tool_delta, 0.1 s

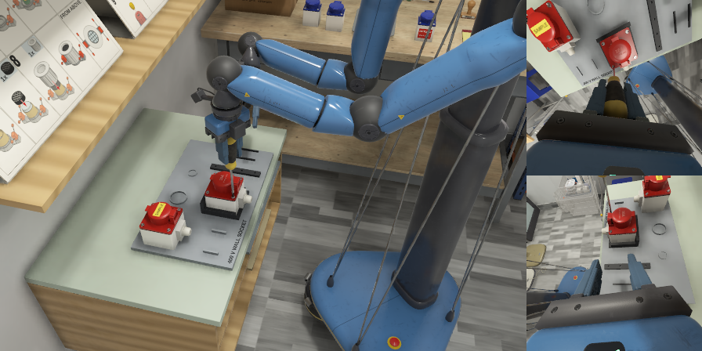R -59 861 1105, -8 64 -76, -99 0 11, 47. L -86 796 900, 0 100 0, 75 0 66, 30. Base. Camera 1025, -1 69 72, 100 1 0

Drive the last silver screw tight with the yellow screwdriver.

L499501503500500520470 B500500500
